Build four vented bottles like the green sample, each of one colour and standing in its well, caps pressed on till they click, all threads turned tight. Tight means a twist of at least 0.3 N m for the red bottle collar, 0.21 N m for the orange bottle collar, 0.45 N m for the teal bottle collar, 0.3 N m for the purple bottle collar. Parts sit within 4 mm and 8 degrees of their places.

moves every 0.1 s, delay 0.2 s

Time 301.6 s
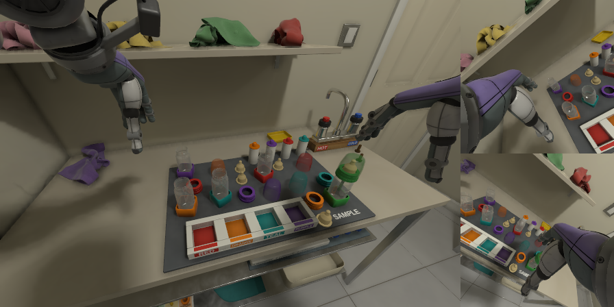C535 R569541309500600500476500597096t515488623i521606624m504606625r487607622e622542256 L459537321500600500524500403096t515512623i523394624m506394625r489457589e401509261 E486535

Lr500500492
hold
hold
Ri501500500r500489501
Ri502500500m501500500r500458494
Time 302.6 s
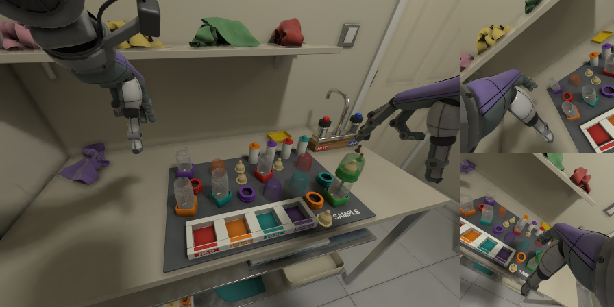C535 R569541309500600500476500597096t515488623i523606624m506606625r490540574e622542256 L459537321500600500524500403096t515512623i523394624m506394625r490460566e401509261 E486535

Rr500500495
R500501500 L500501500
Re499501499 Le499499499
R500501500e499501498 L500501500e499495499
Re498500497 Le498492498
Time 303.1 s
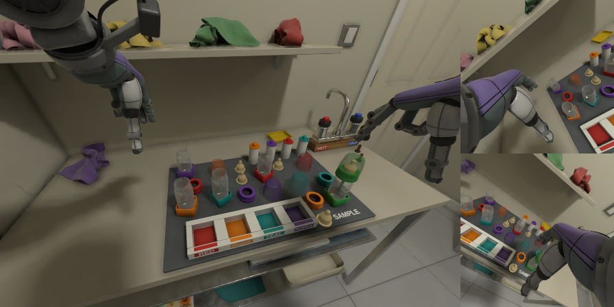C535 R569541309500600500476500597096t515488623i523606624m506606625r490540566e622543256 L459537321500600500524500403096t515512623i523394624m506394625r490460566e401510261 E486535

Re498500497 Le498491498
Re497500496 Le498490497
Re497500495 Le498489497
Re497499494 Le499488497
R500500500e497499495 L500501500e499491498
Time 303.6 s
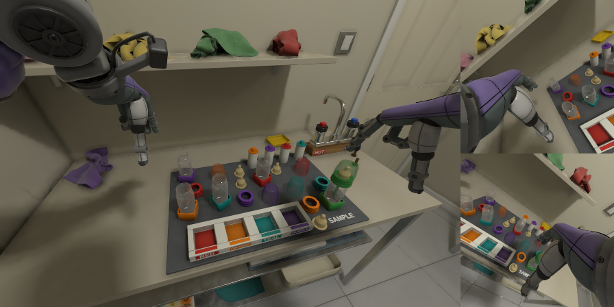C535 R568550311500600500476500597096t515488623i523606624m506606625r490540566e621551256 L459546323500600500524500403096t515512623i523394624m506394625r490460566e400513262 E486535

Re498499496 Le499493498
R500499500 L500499500
hold
L500499500
R500499500
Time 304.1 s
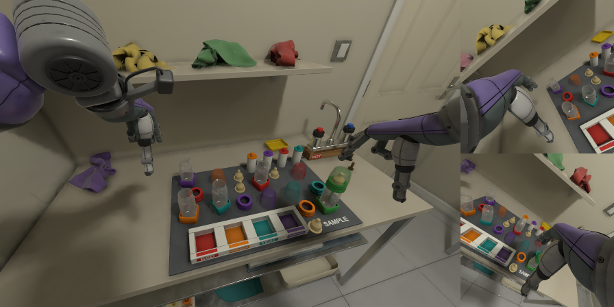C535 R568555312500600500476500597096t515488623i523606624m506606625r490540566e619556256 L459551324500600500524500403096t515512623i523394624m506394625r490460566e399516263 E486535

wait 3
B500497500
B501491500
B502485500
B503479500
B504474500
L500500500 B504469500
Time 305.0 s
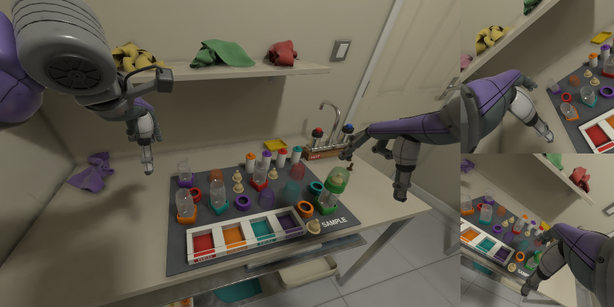C535 R568555312500600500476500597096t515488623i523606624m506606625r490540566e621556256 L459551324500600500524500403096t515512623i523394624m506394625r490460566e400516264 E486535

B505466500
B505464500
B505462501
B505462501
B505462500
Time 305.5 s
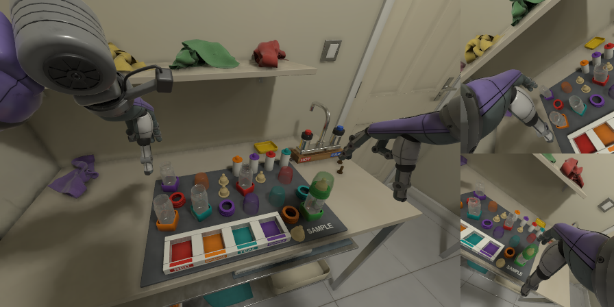C535 R568555312500600500476500597096t515488623i523606624m506606625r490540566e621556256 L458551324500600500524500403096t515512623i523394624m506394625r490460566e401516264 E486535

B505464500
B505466500
B504471500
B503475500
B503480500
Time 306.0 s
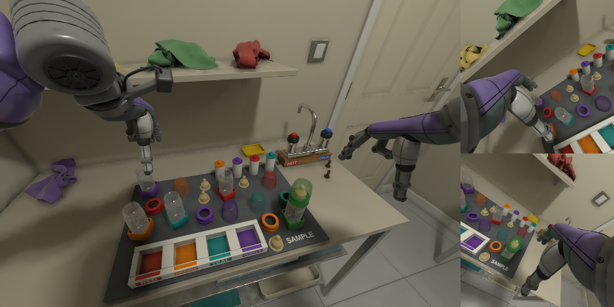C535 R568555312500600500476500597096t515488623i523606624m506606625r490540566e620556256 L458551324500600500524500403096t515512623i523394624m506394625r490460566e400516263 E486535

B502485500
B501491500
hold
hold
hold
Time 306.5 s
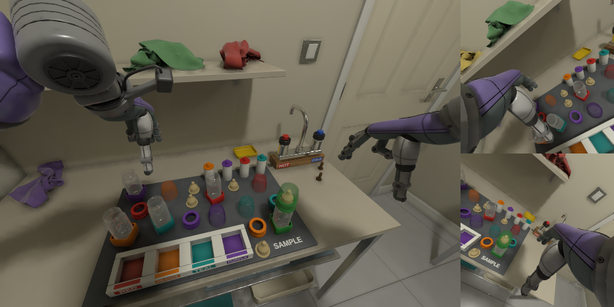C535 R568555312500600500476500597096t515488623i523606624m506606625r490540566e619556255 L458551324500600500524500403096t515512623i523394624m506394625r490460566e399516263 E486535

hold
hold
hold
hold
hold
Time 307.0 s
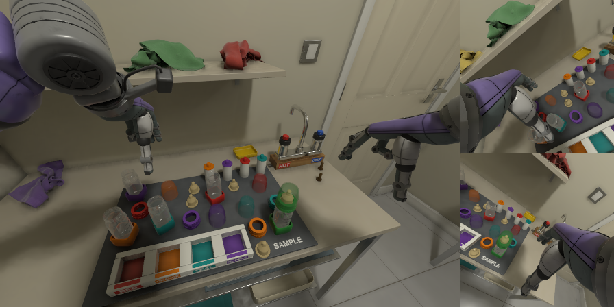C535 R568555312500600500476500597096t515488623i523606624m506606625r490540566e619556256 L458551324500600500524500403096t515512623i523394624m506394625r490460566e399516263 E486535

hold
R498501502500499501500
R495501503e499501503
R493502505500498502500e497502506
R490502507499497503500e496503509
R488503510499496504500e496503509
R484503511500496504500e494502512
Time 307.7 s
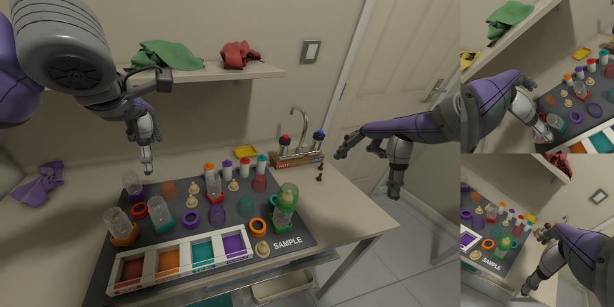C535 R565556314497600499474500596096t515488623i523606624m506606625r490540566e619557258 L458551324500600500524500403096t515512623i523394624m506394625r490460566e399516263 E486535

R481504512500495504500e494503513
R479504514500494504500e493502515
R477504515499493504500e492501517
R475504515499493504500e491500519
R473504515500493504500
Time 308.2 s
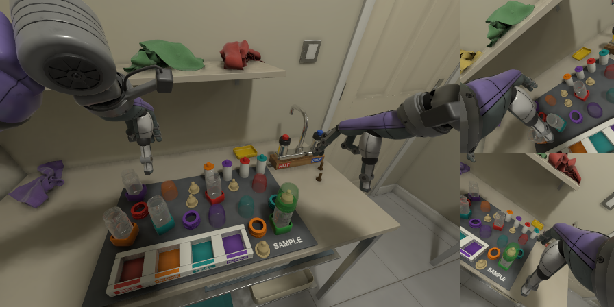C535 R555558321491600497464499593096t515488623i523606624m506606625r490540566e615557265 L458551324500600500524500403096t515512623i523394624m506394625r490460566e399516263 E486535

R471504515500493503500
R471503515500493502500e490494520
R471504515500493502500e491491519
R472504515501493501500e491489518
R473505514501494500500e491489518
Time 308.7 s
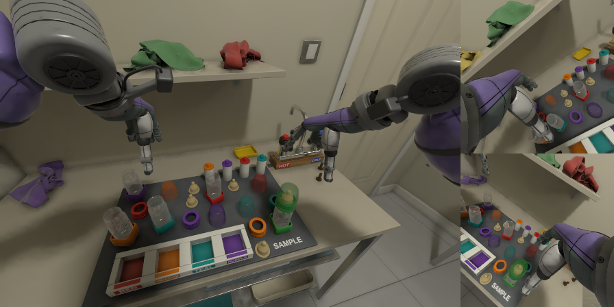C535 R540560328487599495453498588096t515488623i523606624m506606625r490540566e610555275 L458551324500600500524500403096t515512623i523394624m506394625r490460566e399516263 E486535

R475504514501494499500e491486517
R477505512501495498500e492485515
R480504512502495498500e493484513
R483505512502496497500e493485512
R487505511502497497500e494484510
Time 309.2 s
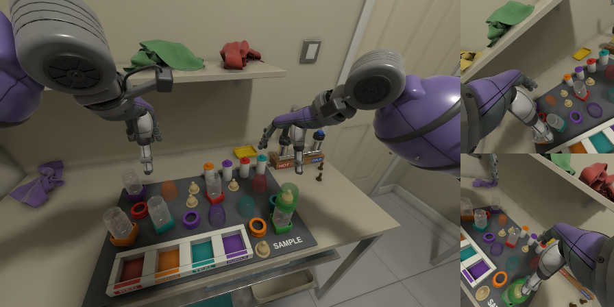C535 R528562335490599495444498583096t515488623i523606624m506606625r490540566e605548284 L458551324500600500524500403096t515512623i523394624m506394625r490460566e399516263 E486535

R489504511502498496500e495483509
R492504510502498497500e497485506
R494504509502499497500e497487505
R496503508502499497500e496488505
R497502507501499497500e497490504
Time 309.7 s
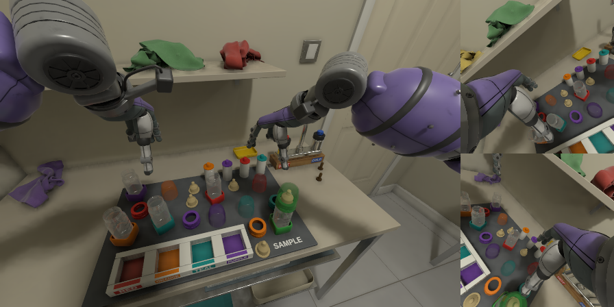C535 R523564341497600498441499580096t515488623i523606624m506606625r490540566e603540289 L458551324500600500524500403096t515512623i523394624m506394625r490460566e399516263 E486535

R499502505501499498500e497492503
R500501503501500499500e499495501
R500501502e499498501
Re500499500
hold
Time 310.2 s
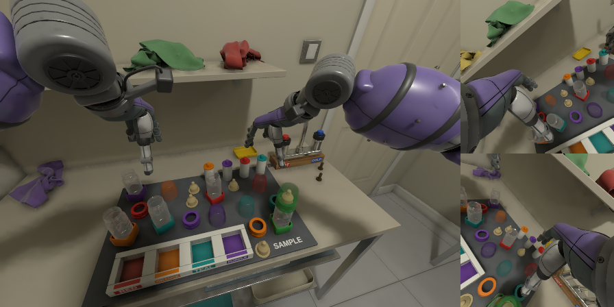C535 R522565343500600500440500580096t515488623i523606624m506606625r490540566e601536290 L458551324500600500524500403096t515512623i523394624m506394625r490460566e399516263 E486535

hold
hold
E503504
E514522
E531548
E543567
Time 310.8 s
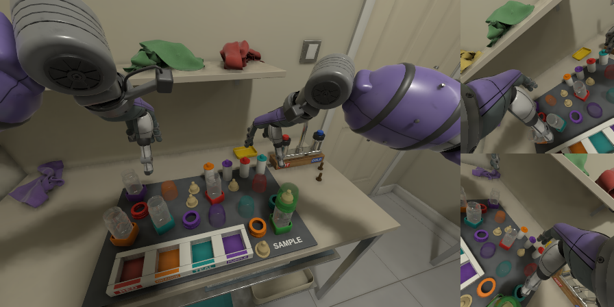C536 R523565343500600500440500580096t515488623i523606624m506606625r490540566e602536290 L459551325500600500523500403096t515512623i523394624m506394625r490460566e399515264 E486536

E542566
E529546
hold
hold
hold
